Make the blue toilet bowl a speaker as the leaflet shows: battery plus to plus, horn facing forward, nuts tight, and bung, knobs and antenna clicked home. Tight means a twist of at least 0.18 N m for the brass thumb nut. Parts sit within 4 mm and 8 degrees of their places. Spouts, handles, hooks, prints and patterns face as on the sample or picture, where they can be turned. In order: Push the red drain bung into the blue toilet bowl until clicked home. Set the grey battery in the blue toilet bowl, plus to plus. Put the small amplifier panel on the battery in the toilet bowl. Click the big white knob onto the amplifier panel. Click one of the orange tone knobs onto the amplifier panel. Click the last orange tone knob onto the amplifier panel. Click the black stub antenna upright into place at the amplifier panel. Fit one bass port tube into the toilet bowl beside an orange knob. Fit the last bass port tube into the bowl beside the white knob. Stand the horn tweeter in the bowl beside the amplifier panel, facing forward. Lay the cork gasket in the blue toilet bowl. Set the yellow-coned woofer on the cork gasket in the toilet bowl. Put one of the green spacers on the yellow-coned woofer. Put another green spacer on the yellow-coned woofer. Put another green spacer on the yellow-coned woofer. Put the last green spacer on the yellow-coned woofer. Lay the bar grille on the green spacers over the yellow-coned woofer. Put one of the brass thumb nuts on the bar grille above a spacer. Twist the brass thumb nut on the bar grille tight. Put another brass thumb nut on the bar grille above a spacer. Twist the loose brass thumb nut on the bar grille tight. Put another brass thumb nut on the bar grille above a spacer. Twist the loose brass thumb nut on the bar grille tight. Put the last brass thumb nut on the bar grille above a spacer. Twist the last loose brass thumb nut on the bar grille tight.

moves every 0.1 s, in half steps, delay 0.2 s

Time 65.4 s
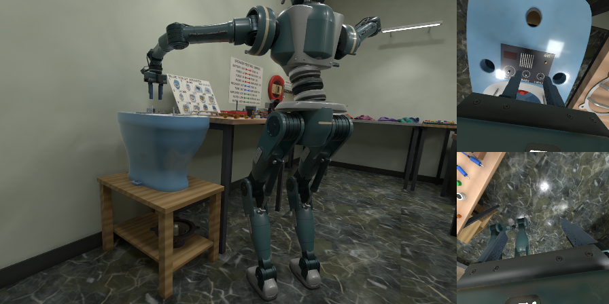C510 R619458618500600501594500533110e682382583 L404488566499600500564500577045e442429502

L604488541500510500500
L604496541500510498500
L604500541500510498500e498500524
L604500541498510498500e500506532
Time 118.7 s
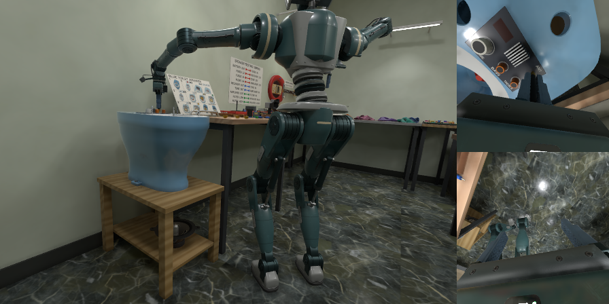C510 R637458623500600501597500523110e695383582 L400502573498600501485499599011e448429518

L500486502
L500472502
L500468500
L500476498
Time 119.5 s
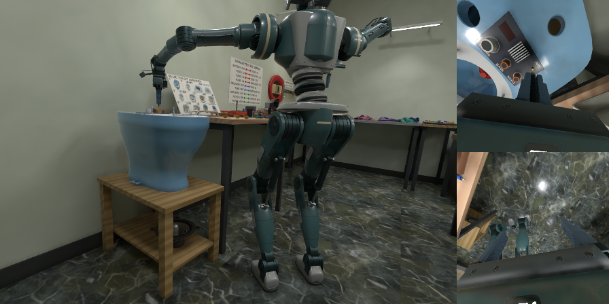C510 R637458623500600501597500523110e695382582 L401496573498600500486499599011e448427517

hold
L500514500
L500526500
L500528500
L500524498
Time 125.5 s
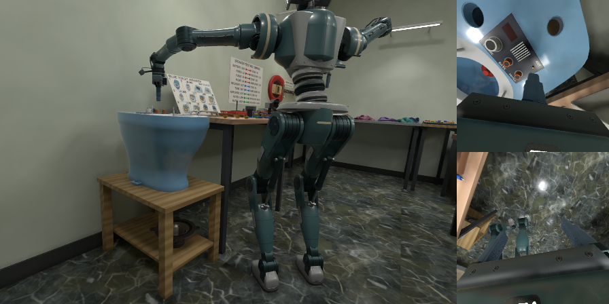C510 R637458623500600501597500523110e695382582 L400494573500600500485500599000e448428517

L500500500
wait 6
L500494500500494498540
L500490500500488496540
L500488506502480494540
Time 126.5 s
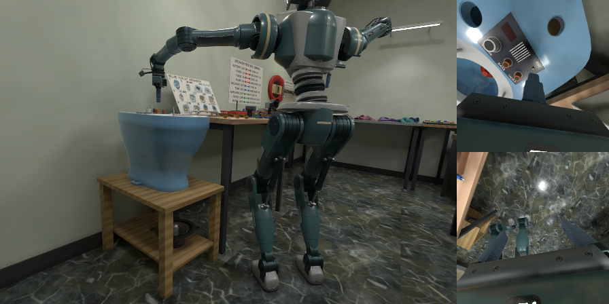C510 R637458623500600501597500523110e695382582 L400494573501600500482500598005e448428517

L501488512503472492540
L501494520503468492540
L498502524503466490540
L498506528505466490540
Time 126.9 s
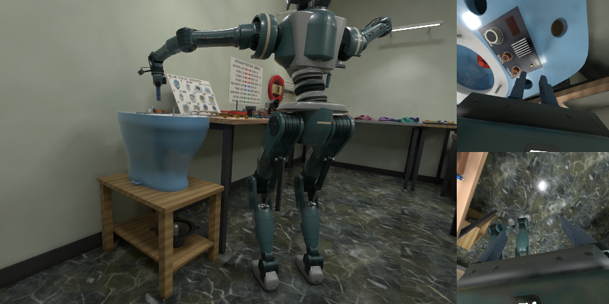C510 R637458623500600501597500523110e695382582 L400492576506600503463500593041e448429520

L498508530505466490540
L498508530505466492540
L496508532507466492537
L496506532507466492500
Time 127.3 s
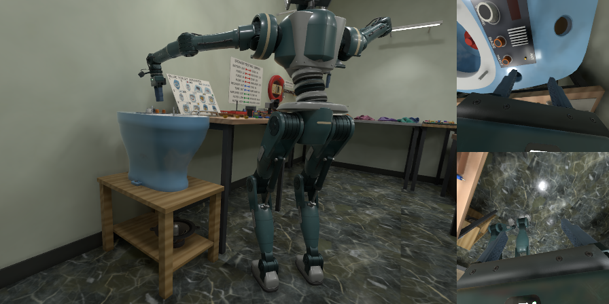C510 R637458623500600501597500523110e695382582 L400493582512599508443500582072e449432528

L496506532507466492500
L496506532508466495500
L496508532508466495500
L496508530508468495500
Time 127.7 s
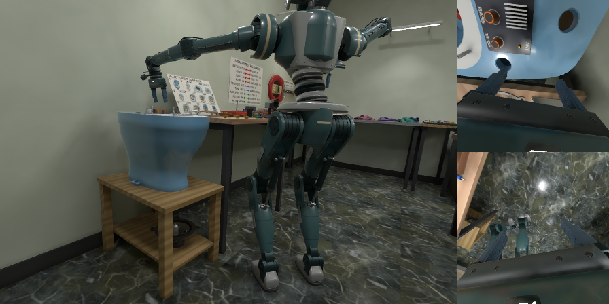C510 R637458623500600501597500523110e695382582 L399495590514597518422500562100e450434534

L494506532508468495500
L494506532508466495500
L494506532510466497500
L494508530510466497500
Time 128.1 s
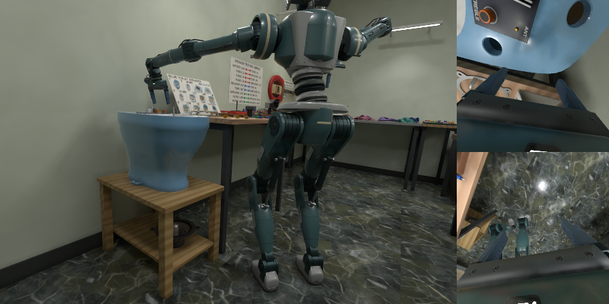C510 R637458623500600501597500523110e695382582 L398496596513596526410500543100e451436537

L494508532510466497500
L494508534510466499500e498500494
L492506532510466499500
L492504528510468499500
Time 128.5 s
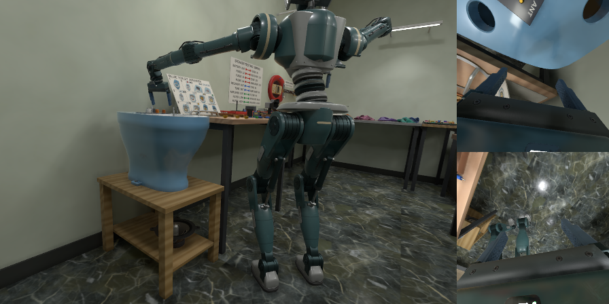C510 R637458623500600501597500523110e695383582 L397498603507593536402500519100e451437537

L494506526508470501500
L493504520506476500500
L495502514504484500500
hold
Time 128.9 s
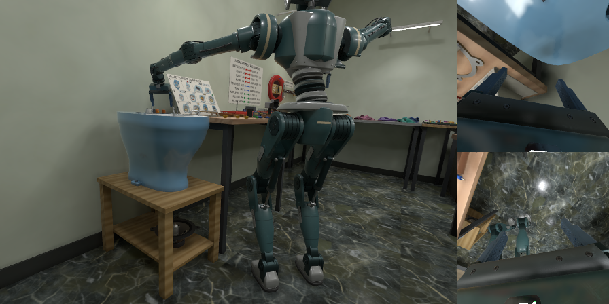C510 R637458623500600501597500523110e695383582 L395499608499591542400500497100e451438535

L500500502502498500500
hold
hold
hold
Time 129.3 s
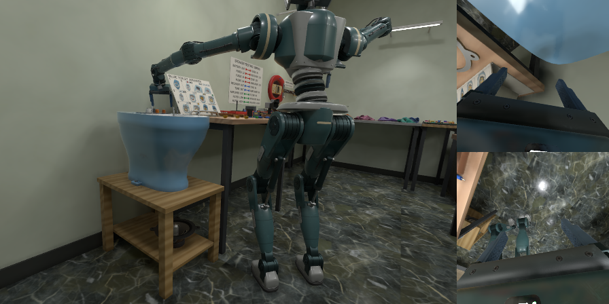C510 R637458623500600501597500523110e695383582 L395499609497590544400500494100e451438535

L500500500500500500460
L500500500500500500460
L500500500500500500460
L500502500500500500460
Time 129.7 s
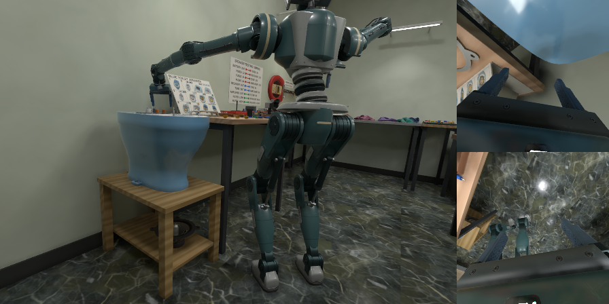C510 R637458623500600501597500523110e695383582 L395499609497590544400500494085e451438535

L500502500500500500460
L500500500500500500460
L500500500500500500467
hold
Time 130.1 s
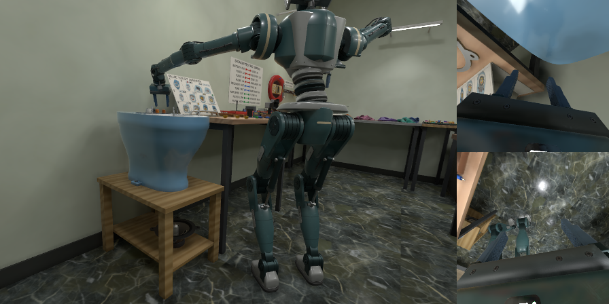C510 R637458623500600501597500523110e695383582 L395499609497590544400500494045e451438535

L500500500
hold
hold
hold
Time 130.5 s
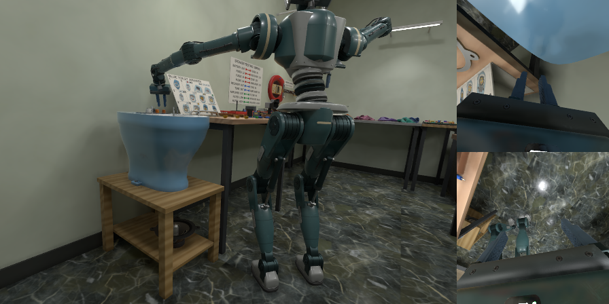C510 R637458623500600501597500523110e695383582 L395499609497590544400500494025e451438535

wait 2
L502494494498506500500
L505488488498514500500
L509480485498524500500
L513476479496530500500
L518474477494534502500
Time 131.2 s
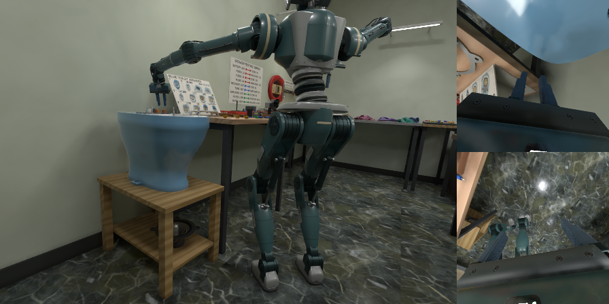C510 R637458623500600501597500523110e695383582 L396497607502590543400500504025e451437534

L522474475494536502500
L526476476496538500500
L530480478496538500500
L533484480496536502500
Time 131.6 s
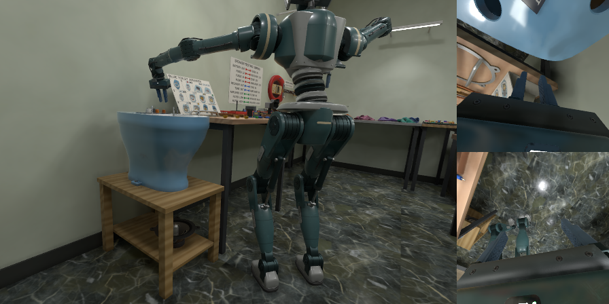C510 R637458623500600501597500523110e695383582 L400491602511592537405500530025e450434531

L537488482496536502500
L539492485494538502500
L541494489496538502500
L541496489496536502500
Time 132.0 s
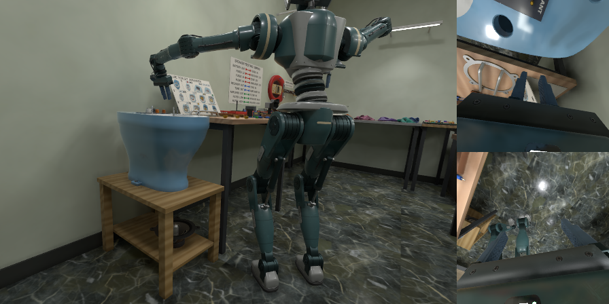C510 R637458623500600501597500523110e695383582 L408488598519594530416500555025e449433527

L543496487496536504500
L543496487496536504500
L543496487496536504500
L543496489498538502500
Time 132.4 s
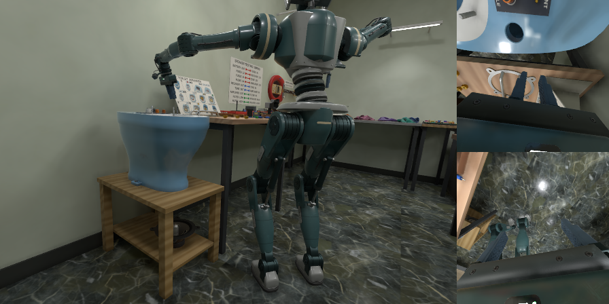C510 R637458623500600501597500523110e695383582 L417487595524595521434500575025e449431523

L543496489498538502500
L543494489498536504500
L543496489498536504500
L541496487498536504500
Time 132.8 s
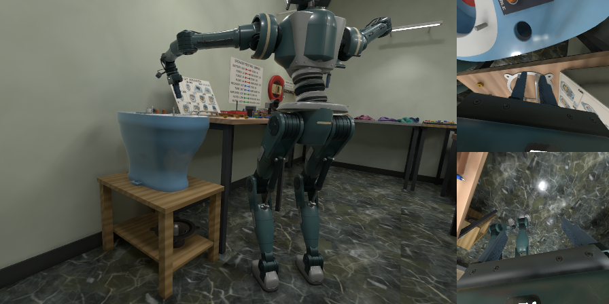C510 R637458623500600501597500523110e695383582 L427486593525596512458500591025e448430521

L541496489498536504500
L541496489500536504500
L543496489500538504500
L541494489500538506500
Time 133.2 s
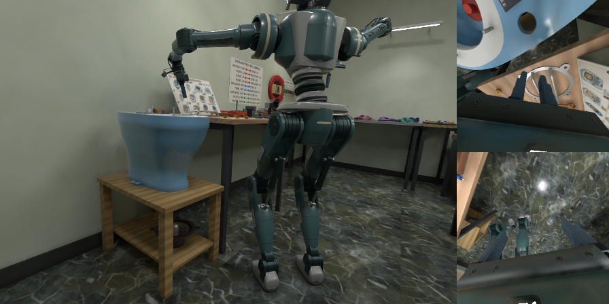C510 R637458623500600501597500523110e695383582 L436486590524597504484500599025e448428518

L541494491500536506500
L541496491500536504500
L541496489500536504500
L541496489502536504500
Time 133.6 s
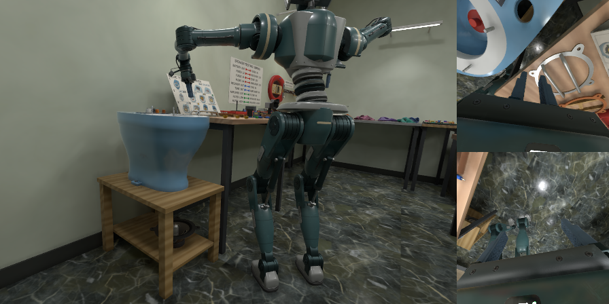C510 R637458623500600501597500523110e695383582 L445485588520598497512500599025e448427516

L541494491502536504500
L541494491502536504500
L539496491502536504500
L539496491502538504500
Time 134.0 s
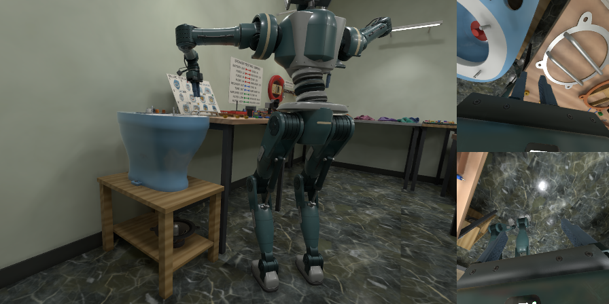C510 R637458623500600501597500523110e695383582 L454484586515599494538500592025e448426515

L541496491502538502500
L541496491502536502500
L541496491504536504500
L541494493504536504500
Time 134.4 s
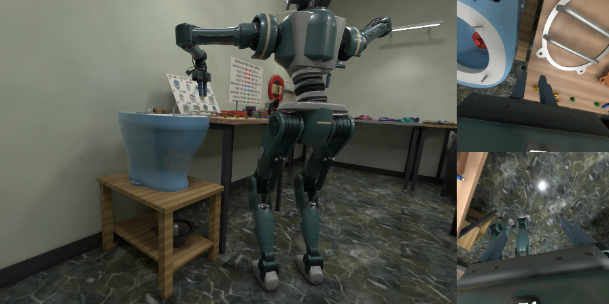C510 R637458623500600501597500523110e695383582 L462483583510599491562500578025e448426514

L541494493504536502500
L541496493504536502500
L541496491504536502500
L543496493504538502500
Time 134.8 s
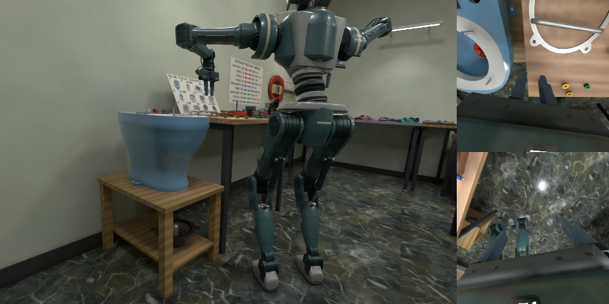C510 R637458623500600501597500523110e695383582 L472482581505600492583500555025e448426514

L541496493504538502500
L541496493504536500500
L541494493504536500500
L543494493506536500500e499498508
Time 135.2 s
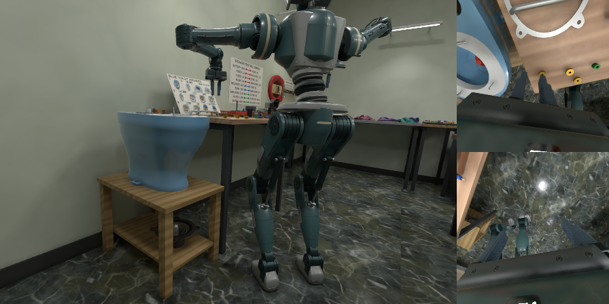C510 R637458623500600501597500523110e695383582 L480481580502600494594500533025e448426515

L543496493506536500500
L539496493504534500500
L537496492504532500500
L528496496504526500500
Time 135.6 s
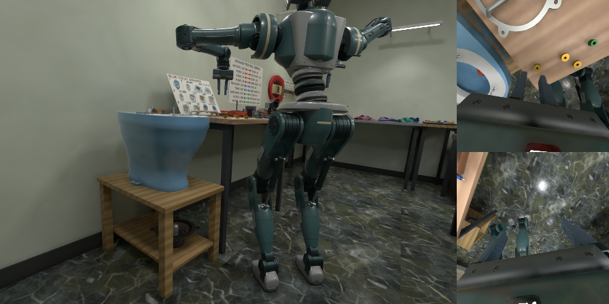C510 R637458623500600501597500523110e695382582 L489480578500600498600500507025e448427517

L520498497502518500500
L510500499
hold
hold
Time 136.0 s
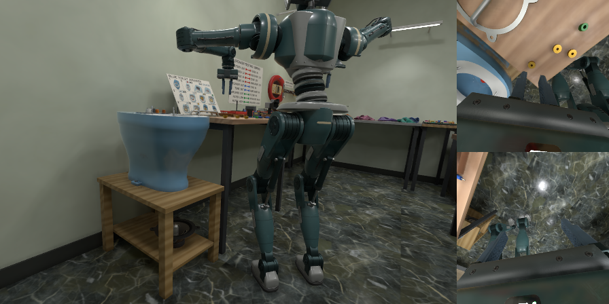C510 R637458623500600501597500523110e695382582 L494479578499600500600501493025e448428519

B499501500
B497503500
B494506499
B491509499
B487513499
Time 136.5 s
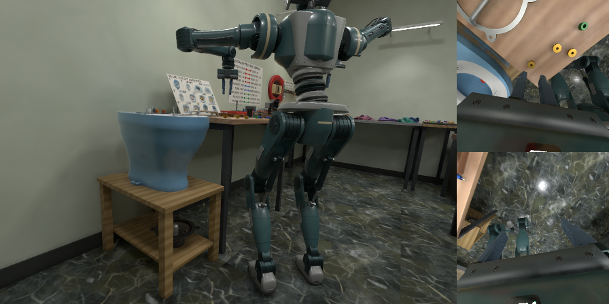C510 R636458623500600500597500523110e694382580 L493479577499600500600501493025e447428517

B484516499
B481519498
B478521498
B476524497
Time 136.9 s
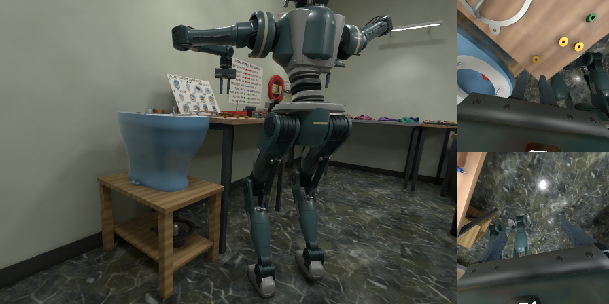C510 R632458615500600501597500523110e690382572 L489479570499600500600501493025e442428510

B473526497
B471529497
B469531497
B467533497
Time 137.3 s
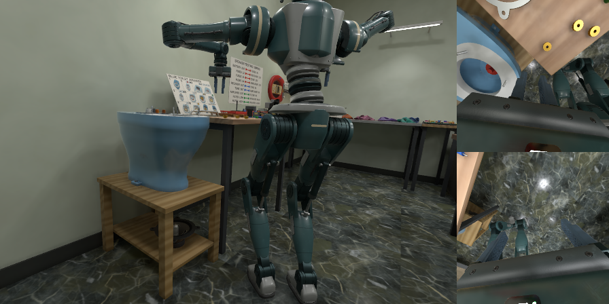C510 R625458602500600500598500522110e682382557 L481480558499600500600501492025e434428497

L500500500 B465535497
B463536496
B462537496
B461538496
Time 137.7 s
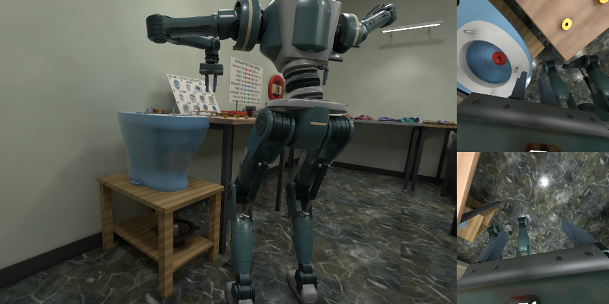C510 R615458584500600501598500521110e671382538 L471479541499600500600501491025e422428481

B461539496
B460540496
B460540496
B460540496
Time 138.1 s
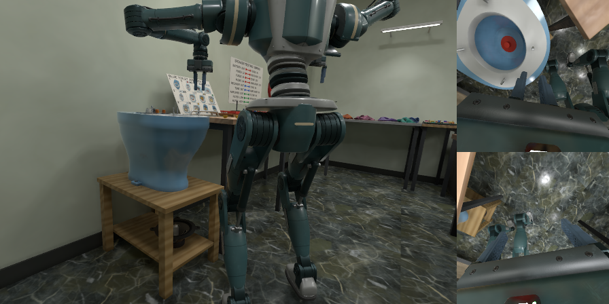C510 R603458563500600501598500520110e659382517 L459479522499600500599501490025e409428463

B461539496
B461538496
B462538497
B463537497
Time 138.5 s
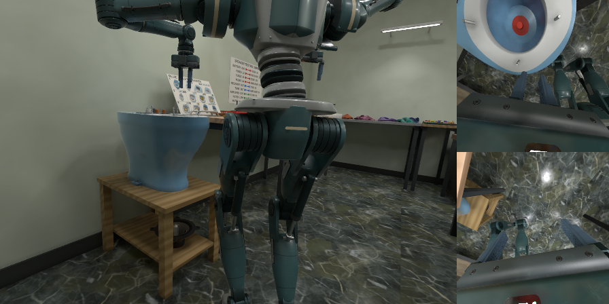C510 R591458542500600501598500519110e646382495 L446479503500600500599500488025e396428444

B464535497
B466533496
B468532496
B470530497
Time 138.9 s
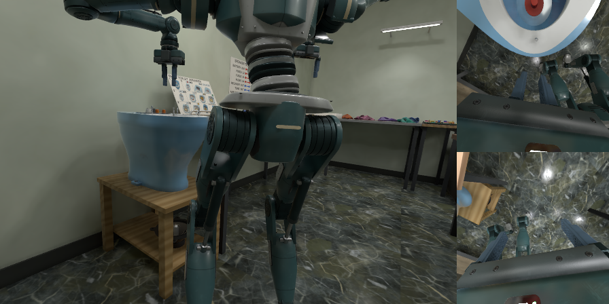C510 R579458523500600501598500518110e634382476 L434480485500600500599500487025e384428427

B472527498
B475525498
B478522498
B481519498
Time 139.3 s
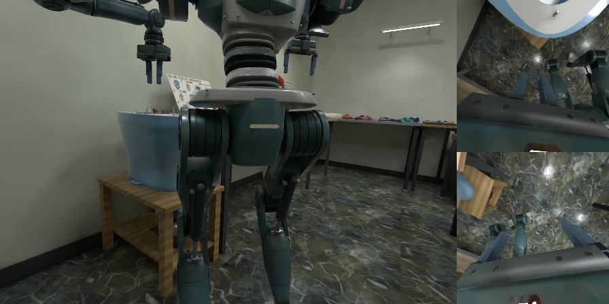C510 R570458508500600501599500517110e625382461 L424479471500600500599500487025e374428414

B484516498
B486514498
B489511499
B493507499
